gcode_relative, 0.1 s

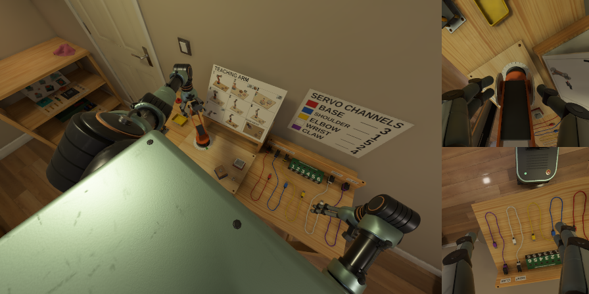R 433 -237 221, 0 0 -100, 0 100 0, 126, tips 0 -75 146, 12 74 147, -12 74 147. L 475 592 207, -6 -14 -99, 91 -41 1, 72, tips 0 45 146, 12 -44 146, -12 -44 146. Base. Camera 104 47 879, 38 34 -86, 66 -75 0

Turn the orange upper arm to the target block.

T2 G91 G1 X0.0 Y0.0 Z0.0 A0.0 B0.0 C0.0 S71.8
